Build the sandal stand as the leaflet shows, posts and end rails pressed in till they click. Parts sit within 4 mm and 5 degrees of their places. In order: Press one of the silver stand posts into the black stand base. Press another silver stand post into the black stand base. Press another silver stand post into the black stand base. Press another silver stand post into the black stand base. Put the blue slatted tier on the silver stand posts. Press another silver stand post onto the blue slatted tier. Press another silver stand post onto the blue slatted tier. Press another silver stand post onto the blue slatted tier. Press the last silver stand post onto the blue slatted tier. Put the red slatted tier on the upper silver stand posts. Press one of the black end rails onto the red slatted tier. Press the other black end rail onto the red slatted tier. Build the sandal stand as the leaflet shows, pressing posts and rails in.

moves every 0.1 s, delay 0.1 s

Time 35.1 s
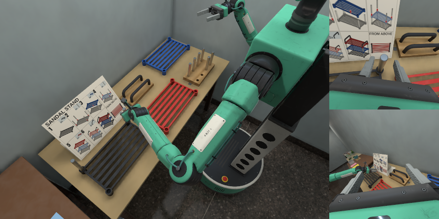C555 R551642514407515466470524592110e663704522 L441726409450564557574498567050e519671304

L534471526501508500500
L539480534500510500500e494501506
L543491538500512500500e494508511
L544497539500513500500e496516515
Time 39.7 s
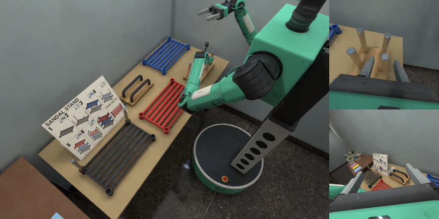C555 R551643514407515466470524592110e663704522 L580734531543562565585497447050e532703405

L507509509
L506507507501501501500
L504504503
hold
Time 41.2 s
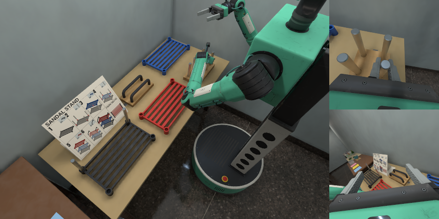C555 R551643514407515466470524592110e663704522 L582738535543562566585498447019e536703410

L495475492500499500500
L490476485500497499500
L481480472500494499500
L472484462501492500500
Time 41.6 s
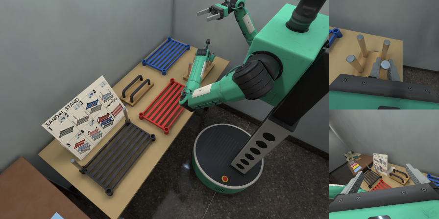C555 R551643514407515466470524592110e663704522 L580729532541562566586498449019e533703407

L468486457501491500500
L468486456500491499500
L469487456500491499500
L469487457500491500500
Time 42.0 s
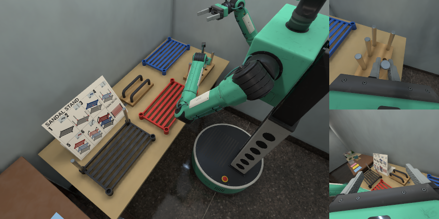C555 R551643514407515466470524592110e663704522 L567723514532562571592498460019e526705388

L468487457500491500500
L468488456500491500500
L467490456501490500500
L467491456501489499500
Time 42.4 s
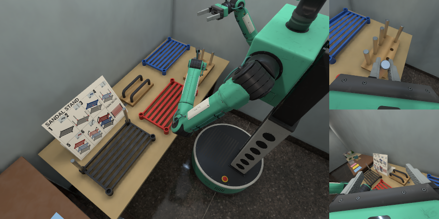C555 R551643514407515466470524592110e663704522 L553717495522562575596498473019e522705367

L467492456500488499500
L466494455500487500500
L466496455500487500500
L466498455500486500500
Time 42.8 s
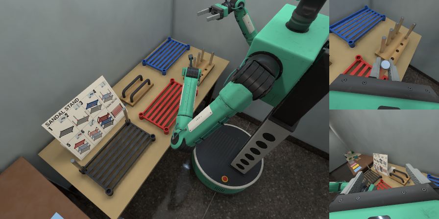C555 R551643514407515466470524592110e663704522 L538714476509562578600498491019e521701345

L466499455500485500500e506482451
L466500454500485500500e507479451
L466500454500485500500e509477453
L466500454500484500500e511475455
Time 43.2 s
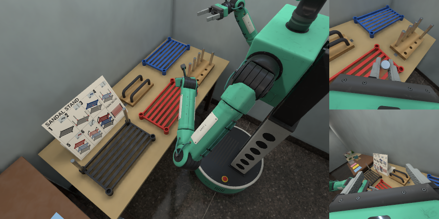C555 R551643514407515466470524592110e663704522 L524713456492562578599498512019e524693322

L466501454500484500500e512472458
L466500454501484500500e520478461
L466500454500485500500e534490466
L466501454500485500500e546501473
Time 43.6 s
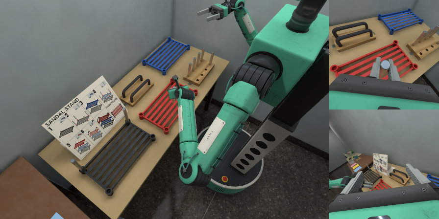C555 R551643514407515466470524592110e663704522 L509713436475562574594497534019e530681303

L466501453500484500500e553509480
L466502452500483500500e549508484
L466502451499484500500e538500485
L466501451499484500500e529494486
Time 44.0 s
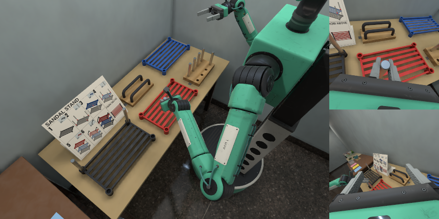C555 R551643514407515466470524592110e663704522 L494713416459562567584497554019e549681293

L467501452500484500500e525494489
L467501452500484500500e523496492
L467502451500484500500e520498494
L468502452500485500500e517499496
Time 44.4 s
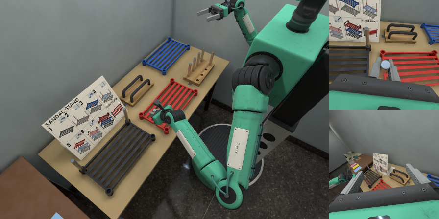C555 R551643514407515466470524592110e663704522 L479713395445562556569497572019e560677287

L468503452500486500500e514500497
L468504452499486500500e510500498
L468506451499487500500e507499499
L468506452500488500500e504498499
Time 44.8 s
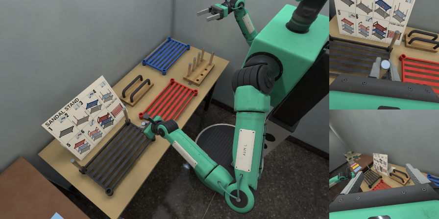C555 R551643514407515466470524592110e662704522 L465714374435562543553497585019e566676284

L469506453500489500500e500498498
L470507453500490500500e497497498
L470508453499490500500e495497499
L470508453499490500500e493497500
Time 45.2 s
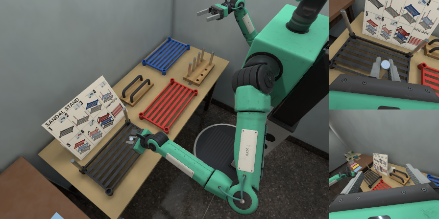C555 R551643514407515466470524592110e663704522 L451717353429562532539497592019e566674283

L470508454500490500500e490497500
L471508454500491501500e488497500
L471508454499491501500e486497500
L472507456499491500500
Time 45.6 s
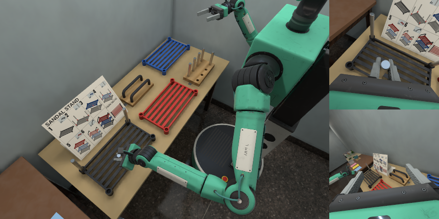C555 R551643514407515466470524592110e663704522 L437721333425562522525497597019e562672283

L478504465500493500500
L486502477500495500500
L494500488
hold
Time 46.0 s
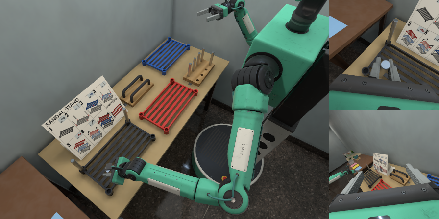C555 R551643514407515466470524592110e662704522 L427724318423562513515497599019e556671283

hold
hold
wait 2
L502499501
L502499502
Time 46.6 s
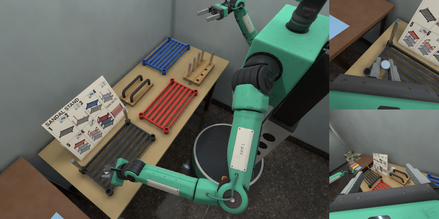C555 R551643514407515466470524592110e663704522 L426724317423562513514497599019e556671283

hold
hold
hold
L497497491
L493497481
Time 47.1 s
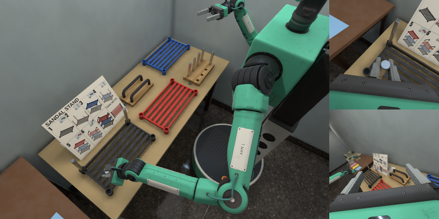C555 R551643514407515466470524592110e663704522 L427724317423562513514497599019e556671283

L489498473e485473491
L488499470500500499500e481469491
L491504478
L496509489
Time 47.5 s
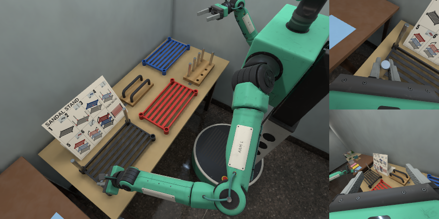C555 R551642514407515466470524592110e663704522 L422724307423562513514497599019e551661280

L500511497
L501512500
L502514501
L502515501
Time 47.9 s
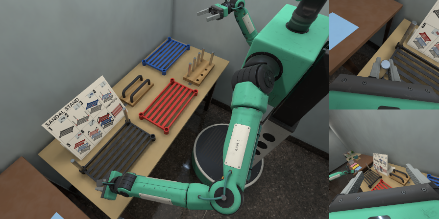C555 R551643514407515466470524592110e663704522 L420729304423563513514497599019e548661281

L501513500
L502513501
L501514500501500499500
hold
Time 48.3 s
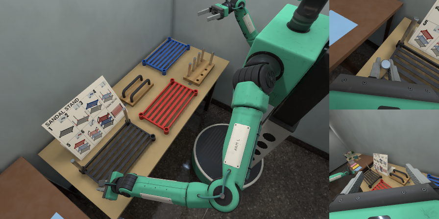C555 R552642514407515466470524592110e663704522 L420732305422561513514498599019e547664282

L501508498
L501503498
L501497498e497490496
L501492498
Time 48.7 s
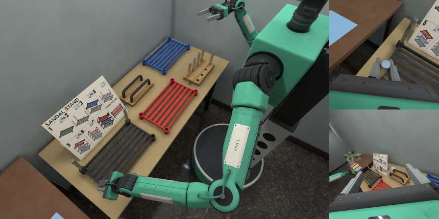C555 R551643514407515466470524592110e663704522 L420732305422562513514497599019e548664282

L500491500
hold
L502495502
hold
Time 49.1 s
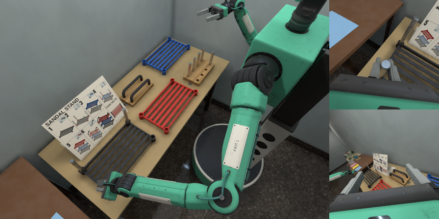C555 R551642514407515466470524592110e663704522 L420730304423563512514498599019e547662281

L502497501
hold
L502500501
L502503501502500500531
hold
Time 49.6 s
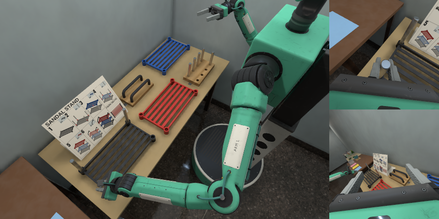C555 R551642514407515466470524592110e663704522 L420731304423563512514498599019e548662281

hold
L502500501
L503499500
L510492499
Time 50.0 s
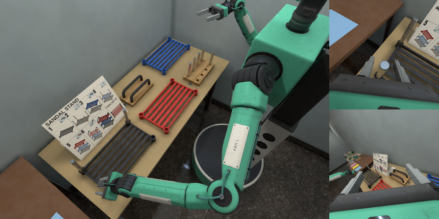C555 R551643514407515466470524592110e663704522 L420731304423563513514497599050e547661281

L517487497
L513490497
L505495499
hold
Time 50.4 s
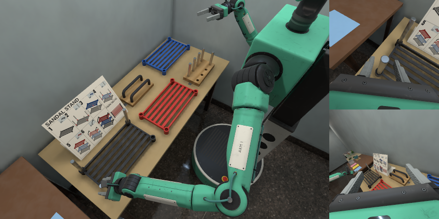C555 R551642514407515466470524592110e663704522 L425728303423563513514497599050e553661279

hold
hold
hold
L502498500
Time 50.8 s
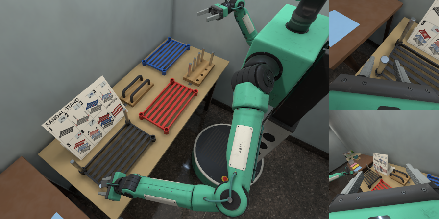C555 R551643514407515466470524592110e663704522 L425728303423563513514497599050e552661279

L502498500
hold
hold
L514492506500501500500
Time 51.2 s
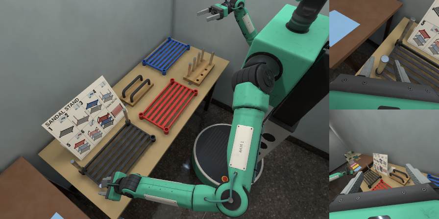C555 R551643514407515466470524592110e663704522 L425728303423563513514497599050e553661279

L526486514500503500500e528508497
L532488528500506501500e532516501
L531494542500508501500e525517504
L530498549501509500500e519514504
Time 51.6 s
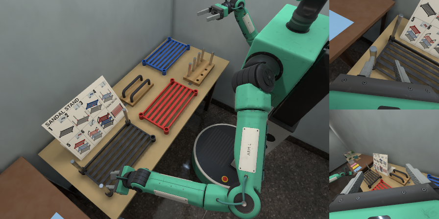C555 R551642514407515466470524592110e663704522 L436724312424562518520497598050e563664279

L529499550500509500500e516511503
L530499549500509500500e514510504
L531498548500509500500e513510504
L531498549500509500500e511510505
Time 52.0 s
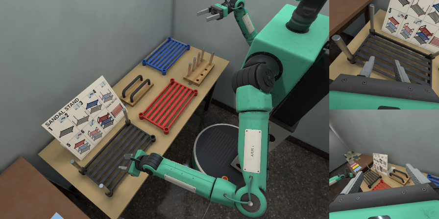C555 R551643514407515466470524592110e663704522 L448724333427563527533497594050e571671281

L531498549501509500500e509509505
L531498548501510500500e506507504
L531499548500511500500e504507504
L531499548500512500500e500506504
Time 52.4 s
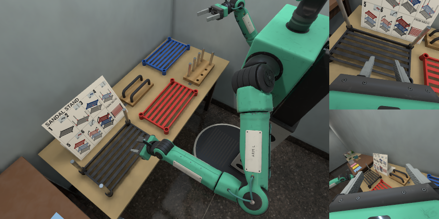C555 R551643514407515466470524592110e663704522 L462724355432563538546497589050e575675283

L531499549500512500500e497505503
L532498549500513500500
L532498548500514500500
L532499548500514500500e487504503
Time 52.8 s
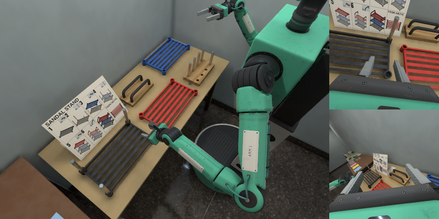C555 R551643514407515466470524592110e663704522 L475724376440563549562498579050e575678285

L532498548500515500500e482504504
L532498548500515500500e480506506
L532499548500515500500e478508509
L533499548500515500500e476510511
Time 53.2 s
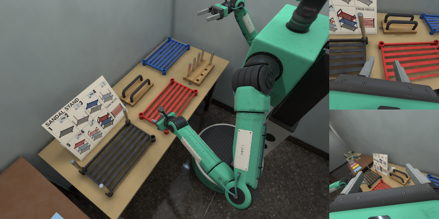C555 R551643514407515466470524592110e663704522 L488725397452563560577498564050e569681288

L533498548500515500500
L533498548500516500500
L533499548500516500500
L534499547500515500500e474517526
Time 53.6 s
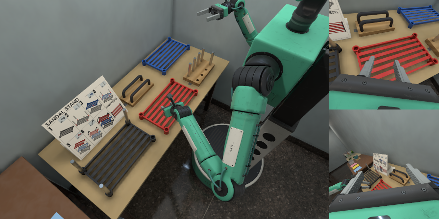C555 R551643514407515466470524592110e662704522 L502725418467564570590499544050e559688295

L534498547499515500500
L533498547499515500500
L533499547500515499500
L534499547500516499500
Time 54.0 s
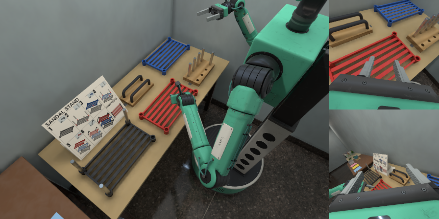C555 R551643514407515466470524592110e663704522 L517725439482564574597499524050e550697308

L534499547500516500500
L533499546500515500500
L533499546499515500500
L533499545499515500500
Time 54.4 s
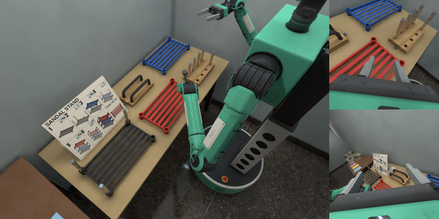C555 R551643514407515466470524592110e663704522 L531725460500565576600499501050e543706326

L533499545500514500500
L533499545500513500500e488508550
L533500545500512500500e484504551
L532500544500511500500
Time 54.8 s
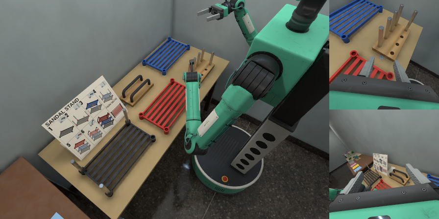C555 R551643514407515466470524592110e663704522 L545725480515565574598498481050e538712348

L532501544500511500500
L533501544500511500500
L532501543499510500500
L532501544499509500500
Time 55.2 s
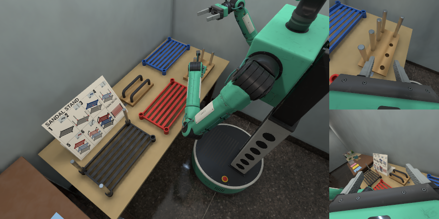C555 R551643514407515466470524592110e663704522 L559726500527565570594498465050e536713370

L532501544500509500500
L531502543500509500500
L530502543500508500500
L530501543500508501500
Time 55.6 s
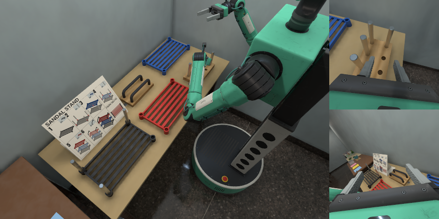C555 R551643514407515466470524592110e663704522 L572728520537566565588497453050e538711393

L529501541500508501500e516486547
L522501532500506500500
L516500521500505500500
L507500509
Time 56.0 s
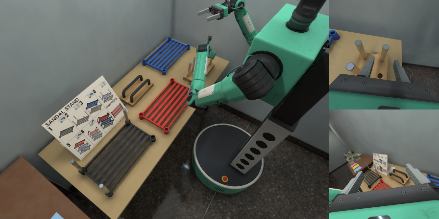C555 R552643515407515466470524592110e663704522 L583729537544566561583497444050e544705412

hold
L500499498
hold
hold
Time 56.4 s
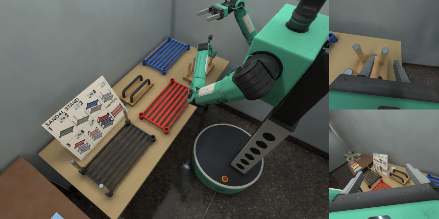C555 R551643514407515466470524592110e663704522 L584729538544566560582498442050e545704415

hold
L499499499
L498499498
hold
hold
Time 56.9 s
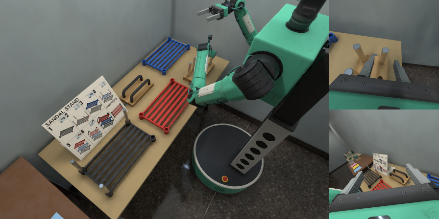C555 R551643514407515466470524592110e663704522 L584729538544566560582498443050e545704415

hold
L504504504501500499500
L509508510
L512510514501499499500
L513511515
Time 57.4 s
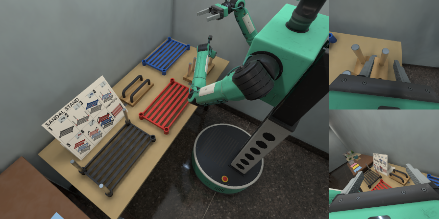C555 R551643514407515466470524592110e663704522 L586731541545566561582497443050e547704417

L511512513
L508510510e505494513
L507509508e500493512
L506507507e499493510
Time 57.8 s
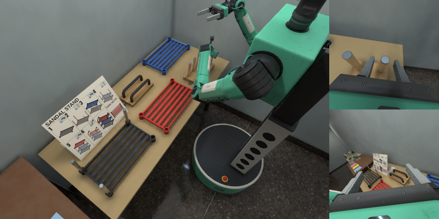C555 R551643514407515466470524592110e663704522 L591737547545565561582497443050e551702422

L503503504e500495507
hold
hold
L500499498500500500460
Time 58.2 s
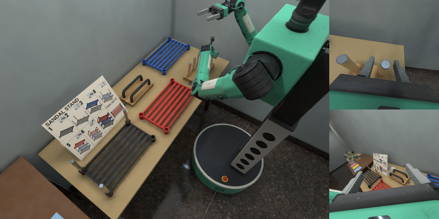C555 R551643514407515466470524592110e663704522 L592739549545565561582497443050e551700425

L500499498500500500460
L500499499500500500460
L501498499500500500476
hold
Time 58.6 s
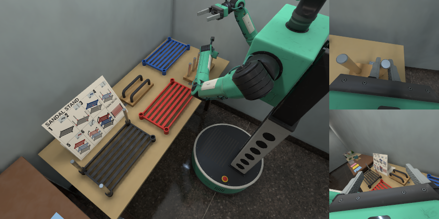C555 R551643514407515466470524592110e663704522 L592739549545565561582497443019e551700425

hold
L500497498
L500490498
L499481498
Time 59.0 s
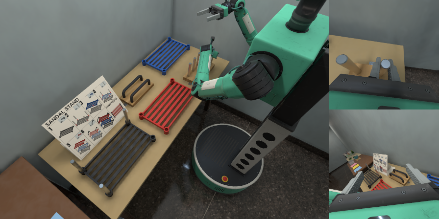C555 R551643514407515466470524592110e663704522 L592739549545565561582497443019e551700425

L496477492500499500500
L491477484500497500500
L482483471500495499500
L475488460501493499500
